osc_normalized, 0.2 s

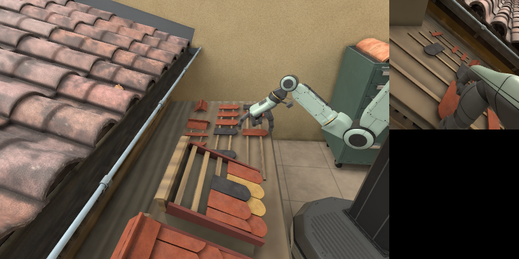R 442 -327 852, -2 0 -100, 94 -33 -2, 81, tips 20 -1 148, 27 50 76, 5 149 145, -13 45 71. Base. Camera 862 491 1468, -10 -83 -55, -98 18 -10

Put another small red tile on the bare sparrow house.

[-0.004, 0.000, -0.078, -0.003, -0.012, 0.015, -0.41, 0.000, 0.000, 0.000, 0.000, 0.000, 0.000, 0.000, 0.000, 0.000, 0.000, 0.000, 0.000, 0.000, 0.000, 0.000]
